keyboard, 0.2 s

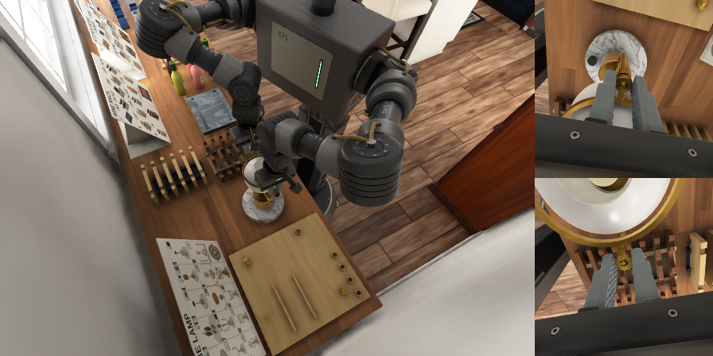R -54 793 555, 1 100 0, -89 1 -46, 17. L 25 794 403, 0 100 0, -89 0 -46, 17. Base. Camera 1079, 0 87 49, 100 0 0

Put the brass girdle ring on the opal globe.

R> f4 w1 x17 L> f4 w1 x17
